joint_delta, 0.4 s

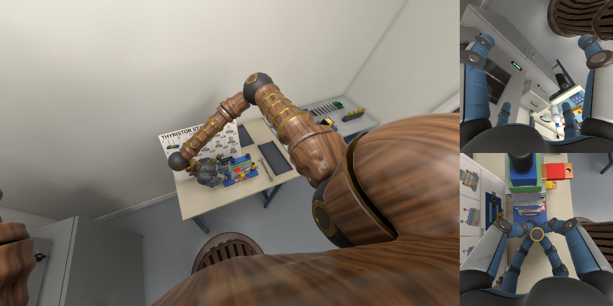R joints 13 85 -124 109 83 -94 -32, 472 -121 86, -7 -59 -81, -68 62 -40, 26, tips 0 -22 179, 25 0 178, 0 23 179, -22 0 178. L joints 7 110 59 143 -126 -91 -66, 128 527 513, 0 0 -100, 0 -100 0, 195, tips 0 110 179, 110 0 179, 0 -110 179, -110 0 179. Torso joints 476. Base. Head -22 55. Camera 104 -25 850, 53 -22 -82, -38 -93 0

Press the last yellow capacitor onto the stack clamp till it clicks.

R532507484517462521465485t500510495i486498493m500482491r513501493 L501500501499501500500500 B500500500 E500500
